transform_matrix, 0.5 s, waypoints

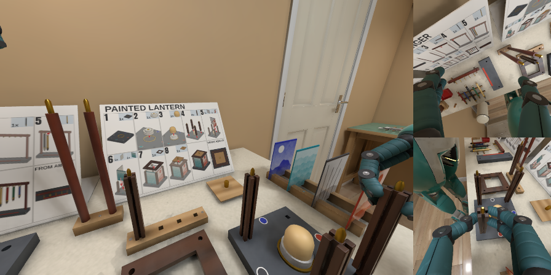R 364 -222 165, -29 74 -61, 92 39 3, 11, tips 0 -13 145, 12 15 146, -12 15 146. L 415 419 376, -1 0 -100, 1 -100 0, 126, tips 0 75 145, 12 -74 147, -12 -74 147. Base. Camera 201 7 291, 95 7 -29, 8 -100 0
right matrix: -0.254 0.922 -0.292 0.364 0.555 0.386 0.737 -0.222 0.792 0.025 -0.610 0.165; gripper: 0.011; thumb: 0.000 -0.013 0.145; index: 0.012 0.015 0.146; middle: -0.012 0.015 0.146
left matrix: 1.000 0.011 -0.011 0.415 0.011 -1.000 0.003 0.419 -0.010 -0.003 -1.000 0.376; gripper: 0.126; thumb: 0.000 0.075 0.145; index: 0.012 -0.074 0.147; middle: -0.012 -0.074 0.147
base: 0.000 0.000 0.000

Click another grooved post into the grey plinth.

right matrix: -0.254 0.922 -0.292 0.364 0.556 0.386 0.737 -0.221 0.792 0.025 -0.610 0.154; gripper: 0.000; thumb: 0.000 0.015 0.129; index: 0.012 -0.007 0.135; middle: -0.012 -0.009 0.134
